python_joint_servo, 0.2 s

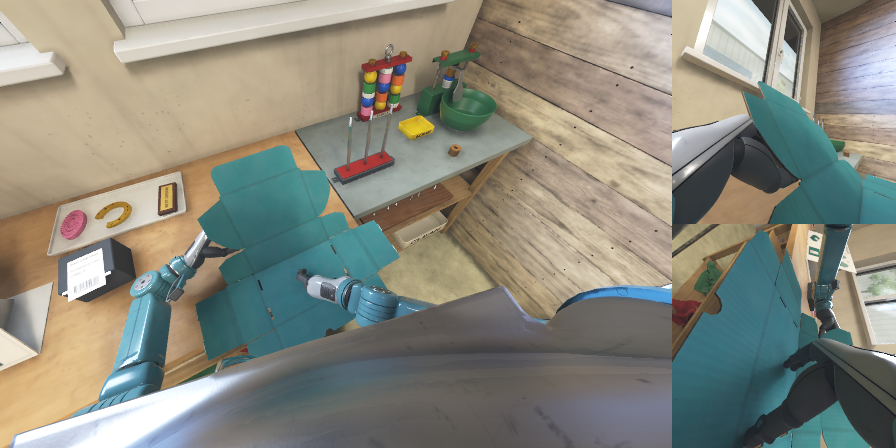R joints -1 27 -57 120 -19 -50 -11, 311 -46 18, 58 -17 -80, 34 94 4, 96, tips 22 -12 123, 19 100 125, 4 106 125. L joints 12 12 4 64 109 -68 -59, 457 147 72, 5 -93 -37, -81 18 -55, 10, tips 14 -35 124, 21 -60 125, 4 -59 125. Torso joints 414. Base. Head -15 57. Camera 103 -18 607, 52 -14 -84, -27 -96 0
right.servo_j([-0.014, 0.479, -0.997, 2.097, -0.326, -0.873, -0.187])
right.gripper.move(0.096)
right.move_thumb(0.022, -0.012, 0.123)
right.move_index(0.019, 0.100, 0.125)
right.move_middle(0.004, 0.106, 0.125)
left.servo_j([0.212, 0.203, 0.075, 1.125, 1.911, -1.195, -1.032])
left.gripper.move(0.010)
left.move_thumb(0.014, -0.035, 0.124)
left.move_index(0.021, -0.060, 0.125)
left.move_middle(0.004, -0.059, 0.125)
torso.move(0.414)
base.move(0.000, 0.000, 0.000)
head.move(-0.270, 0.998)

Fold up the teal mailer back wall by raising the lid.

right.servo_j([-0.022, 0.465, -0.994, 2.066, -0.361, -0.881, -0.183])
right.gripper.move(0.085)
right.move_thumb(0.025, -0.007, 0.124)
right.move_index(0.022, 0.091, 0.127)
left.servo_j([0.201, 0.229, 0.053, 1.207, 1.915, -1.321, -1.246])
left.gripper.move(0.011)
left.move_thumb(0.015, -0.034, 0.125)
left.move_index(0.021, -0.059, 0.126)
left.move_middle(0.004, -0.060, 0.125)
